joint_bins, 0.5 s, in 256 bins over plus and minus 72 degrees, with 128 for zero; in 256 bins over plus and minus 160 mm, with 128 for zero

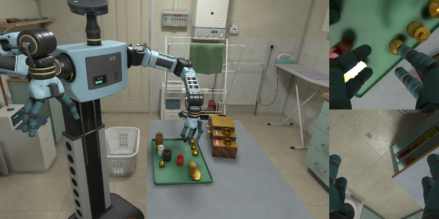R joints 28 112 -8 124 118 -96 -62, 327 -373 393, 0 0 -100, 0 100 0, 112, tips 19 -66 131, 19 66 131, -19 66 131, -19 -66 131. L joints 67 52 -87 101 -107 78 132, 460 227 102, 0 0 -100, 14 99 0, 33, tips 19 25 131, 19 -25 131, -19 -25 131, -19 24 131. Torso joints 829. Base. Camera 936 -655 707, -54 74 -41, 80 60 4

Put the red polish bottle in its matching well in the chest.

128 128 128 128 128 128 128 255 128 128 128 128 128 128 128 128 128 128 128 128 128 108 125 120 124 129 110 78 128 128 128 128 128 128 128 128 128 128 128 128 128 128 128 128
